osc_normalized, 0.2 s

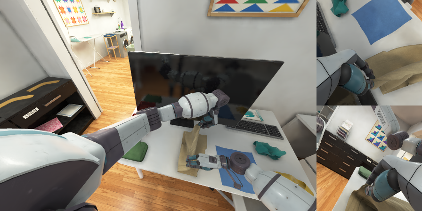R 391 -46 374, -12 55 -83, -17 81 56, 0, tips 22 53 152, 28 73 155, 5 69 154. L 684 -45 430, -14 60 -79, -19 76 62, 0, tips 25 -55 151, 35 -71 155, 6 -62 152. Base. Head 25 43. Camera 103 36 1079, 66 31 -68, 43 -90 0

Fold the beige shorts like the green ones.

[0.016, -0.065, -0.064, 0.076, 0.024, -0.004, 1.00, 0.000, 0.000, 0.000, 0.000, 0.000, 0.000, 0.000, 0.000, 0.000, 0.032, -0.130, -0.136, 0.100, 0.042, -0.022, 1.00, 0.000, 0.000, 0.000, 0.000, 0.000, 0.000, 0.000, 0.000, 0.000, 0.000, 0.000, 0.000, 0.000, 0.000]
